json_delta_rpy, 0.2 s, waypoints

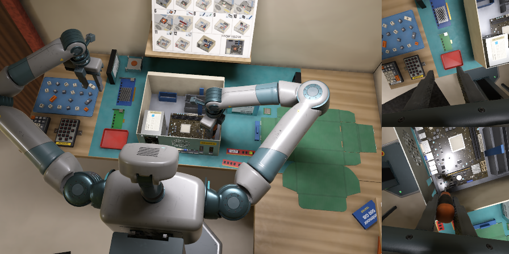R 444 -160 1021, -1 0 -100, 89 -45 -1, 29. L 501 318 1217, 0 0 -100, -12 -99 0, 50. Base. Camera -240 -151 2401, 45 5 -89, 9 -100 -1

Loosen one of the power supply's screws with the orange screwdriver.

{"right": {"position": {"x": 0.0, "y": -0.1, "z": 56.7}, "rotation": {"roll": 0.0, "pitch": 0.0, "yaw": 0.4}, "grip": 0.16}, "left": {"position": {"x": -0.5, "y": 0.1, "z": 0.2}}}
